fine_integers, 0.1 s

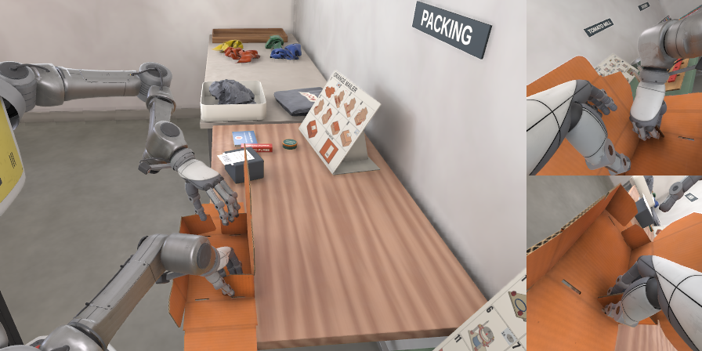R 624 -109 26, 39 -7 -92, 13 99 -2, 0, tips 17 43 134, 25 56 136, 6 57 134, -11 57 131. L 588 -12 167, 27 -28 -92, -68 62 -39, 80, tips 11 -3 134, 25 -99 136, 7 -101 135, -11 -100 132. Base. Camera 635 -819 756, 8 86 -51, 100 -8 1
62397,-10899,2552,1765,27352,-674,0,1738,4316,13350,2547,5641,13581,575,5659,13355,-1109,5704,13052,58792,-1210,16728,-11782,27080,-5607,8042,1086,-323,13365,2456,-9872,13551,658,-10099,13526,-1148,-10048,13155,0,0,0

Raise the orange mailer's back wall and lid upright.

62402,-11422,335,1784,27546,-852,12,1936,6329,12601,2250,4388,13083,565,5310,13278,-1101,5510,12980,60258,-1861,18721,-12500,26273,-6894,7601,1162,-581,13368,2456,-9772,13551,658,-9998,13526,-1149,-9785,13156,8,-2,0
